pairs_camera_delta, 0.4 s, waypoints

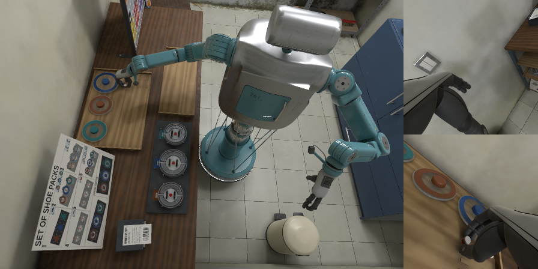R -432 -281 1358, -11 42 90, -97 -24 0, 19, tips 15 30 124, 23 64 126, 6 64 125. L 415 225 942, -9 42 90, 27 -86 43, 96, tips 15 12 123, 21 -106 124, 4 -106 125. Base. Camera 1176, 9 -42 -90

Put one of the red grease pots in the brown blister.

R: position x=+0 y=+0 z=+0 grip=-12 thumb thumb_x=+0 thumb_y=+5 thumb_z=+0 index index_x=+0 index_y=-7 index_z=+0 middle middle_x=+0 middle_y=-7 middle_z=+0 | base forward=+0 left=+0 turn_left=+0.0
